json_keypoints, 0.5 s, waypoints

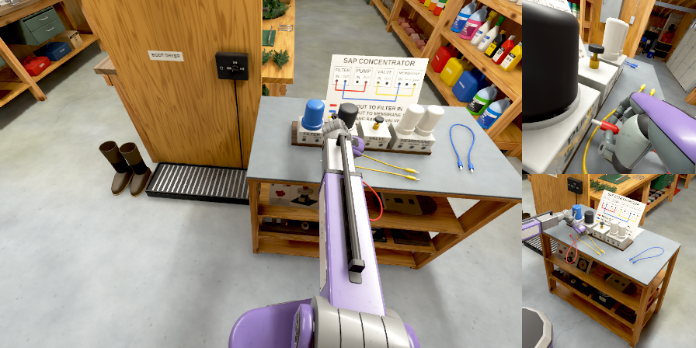R 687 -329 887, 39 -10 -91, -26 -97 0, 0, tips 17 36 103, 19 61 104, 7 32 69, -8 28 63, -17 31 56. Base. Camera 33 158 1583, 64 -11 -76, -16 -99 0
{"arm": {"points": [640.6, -316.1, 996.6, 690.0, -318.9, 886.8, 684.9, -338.2, 886.8], "thumb": [17.4, 36.4, 103.4], "index": [18.5, 60.5, 104.2], "middle": [6.8, 32.0, 69.0], "ring": [-7.5, 28.3, 63.4], "little": [-16.7, 30.6, 55.7]}, "base": [0.0, 0.0, 0.000]}

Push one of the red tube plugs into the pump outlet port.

{"arm": {"points": [649.9, -318.9, 998.0, 699.8, -320.7, 888.4, 694.7, -340.7, 888.4], "thumb": [19.3, 48.5, 96.8], "index": [21.0, 48.8, 97.7], "middle": [6.7, 32.1, 69.8], "ring": [-7.8, 28.4, 61.6], "little": [-16.0, 30.6, 56.6]}, "base": [0.0, -0.6, 0.000]}
